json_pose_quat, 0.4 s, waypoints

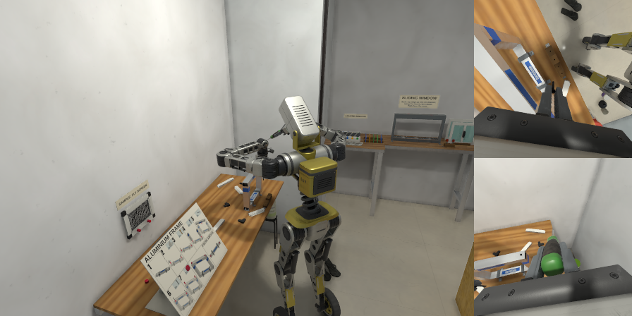R 552 -112 410, 67 47 -57, 64 -75 14, 28. L 364 101 231, 1 0 -100, -100 -7 0, 8. Base. Camera -1148 864 1061, 86 -33 -39, -38 -92 -6
{"right": {"position": [0.552, -0.112, 0.410], "rotation": [0.098, -0.820, -0.338, -0.451], "gripper": 0.028}, "left": {"position": [0.364, 0.101, 0.231], "rotation": [0.002, -0.730, 0.683, -0.002], "gripper": 0.008}, "base": [0.000, 0.000, 0.000]}

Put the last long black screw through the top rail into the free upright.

{"right": {"rotation": [0.098, -0.820, -0.338, -0.452], "gripper": 0.000}, "left": {"position": [0.357, 0.148, 0.301], "rotation": [0.003, -0.754, 0.657, 0.001], "gripper": 0.000}}
